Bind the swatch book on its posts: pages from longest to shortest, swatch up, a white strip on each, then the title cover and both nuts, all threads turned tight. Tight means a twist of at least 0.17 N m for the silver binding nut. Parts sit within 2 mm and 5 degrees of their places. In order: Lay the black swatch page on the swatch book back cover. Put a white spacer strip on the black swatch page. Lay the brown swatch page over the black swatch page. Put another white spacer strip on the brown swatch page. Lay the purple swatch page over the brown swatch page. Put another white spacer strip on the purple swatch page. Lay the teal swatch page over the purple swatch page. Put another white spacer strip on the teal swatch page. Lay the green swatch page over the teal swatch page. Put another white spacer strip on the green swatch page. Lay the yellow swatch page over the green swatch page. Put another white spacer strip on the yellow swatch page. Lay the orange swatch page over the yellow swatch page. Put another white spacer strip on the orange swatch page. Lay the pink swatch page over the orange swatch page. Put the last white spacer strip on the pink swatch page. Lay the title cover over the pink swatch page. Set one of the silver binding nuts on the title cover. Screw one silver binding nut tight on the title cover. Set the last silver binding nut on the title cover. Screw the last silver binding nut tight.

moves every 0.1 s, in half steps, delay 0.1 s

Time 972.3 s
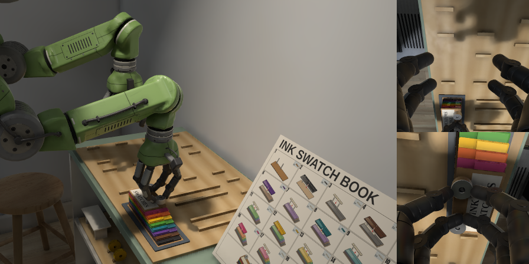C522 R482638490497600507409500459017t518483646i518516646m482505642r482494642e416586450 L455616545500600500588500548069t518542647i518458647m482458647r482542647e381575538

R516498499500616500500
R516500497500614500500
R514500493500614500500
R510500490500614500500
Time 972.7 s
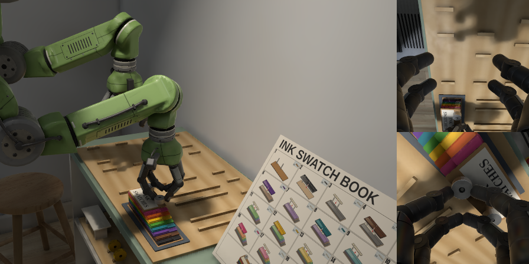C522 R486638490504600507408500539017t518483646i518516646m482505642r482494642e416588450 L455616545500600500588500548069t518542647i518458647m482458647r482542647e381575538

R509500486500614500500
R507500484500614500500
R503500484500616500500
R499500484500616500500
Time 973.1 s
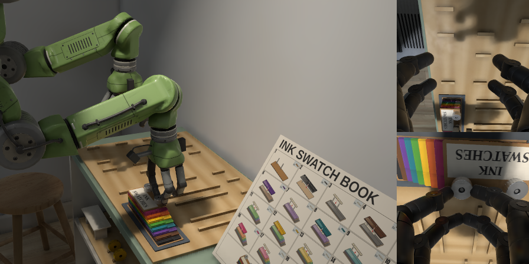C522 R489638487508600503465500594017t518483646i518516646m482505642r482494642e417590450 L455616545500600500588500548069t518542647i518458647m482458647r482542647e381575538

R495500484500614500500
R493500484502614500500
R489500484502614500500
R484500487500614502500
